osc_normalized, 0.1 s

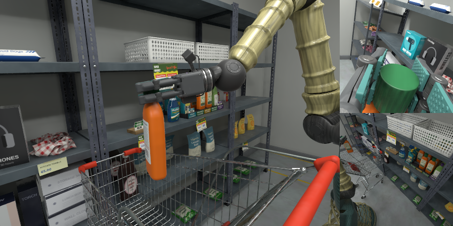R 825 -200 663, 97 -18 -14, -18 -98 0, 38. Base. Camera 925 285 709, -32 -93 -21, -94 33 -4

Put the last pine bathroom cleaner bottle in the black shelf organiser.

[-0.001, -0.003, -0.002, 0.000, 0.000, 0.000, 0.99, 0.000, 0.000, -0.078]
